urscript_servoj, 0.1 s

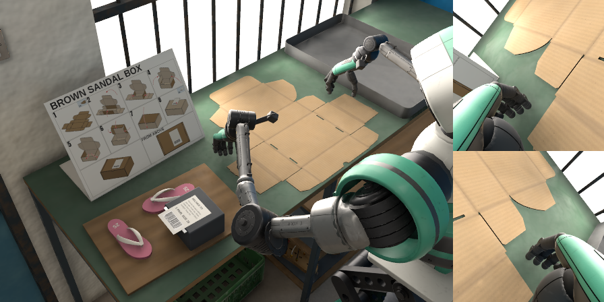R joints 43 44 -18 64 58 -72 -27, 578 -430 852, -15 -6 -99, 93 34 -16, 70, tips 15 5 125, 21 89 126, 4 89 125, -12 90 122, -28 91 108. L joints 50 21 -47 81 35 -75 20, 579 82 848, -15 7 -99, -93 32 16, 69, tips 15 -5 124, 21 -89 125, 4 -89 125, -12 -90 122, -27 -91 108. Torso joints 278. Base. Camera -189 792 1867, 54 -48 -69, -66 -75 1
servoj([0.7428, 0.7601, -0.3145, 1.1232, 1.0091, -1.2550, -0.4740]) # right
rq_move(70) # right
set_thumb([0.015, 0.005, 0.125]) # right
set_index([0.021, 0.089, 0.126]) # right
set_middle([0.004, 0.089, 0.125]) # right
set_ring([-0.012, 0.090, 0.122]) # right
set_little([-0.028, 0.091, 0.108]) # right
servoj([0.8814, 0.3697, -0.8265, 1.4145, 0.6082, -1.3135, 0.3497]) # left
rq_move(71) # left
set_thumb([0.015, -0.005, 0.124]) # left
set_index([0.021, -0.089, 0.125]) # left
set_middle([0.004, -0.089, 0.125]) # left
set_ring([-0.012, -0.090, 0.122]) # left
set_little([-0.027, -0.091, 0.108]) # left
set_torso([0.278])
set_base([0.000, 0.000, 0.0000])

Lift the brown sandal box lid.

servoj([0.7423, 0.7589, -0.3147, 1.1202, 1.0089, -1.2520, -0.4757]) # right
rq_move(69) # right
set_thumb([0.015, 0.004, 0.125]) # right
set_index([0.021, 0.090, 0.126]) # right
set_little([-0.028, 0.092, 0.108]) # right
servoj([0.8797, 0.3679, -0.8275, 1.4086, 0.6067, -1.3079, 0.3481]) # left
set_ring([-0.012, -0.089, 0.122]) # left
set_little([-0.027, -0.091, 0.109]) # left
set_base([0.000, 0.000, 0.0002])
